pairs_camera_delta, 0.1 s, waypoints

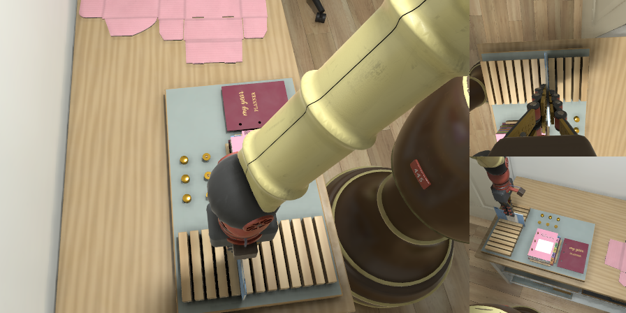R 8 155 662, -1 42 91, -99 10 -6, 3. Base. Camera 1555, 1 -42 -91

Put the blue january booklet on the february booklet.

position x=+3 y=-35 z=-56 rotation rx=-0.1 ry=-0.2 rz=+0.1 grip=-3 | base forward=+1 left=+0 turn_left=+0.0
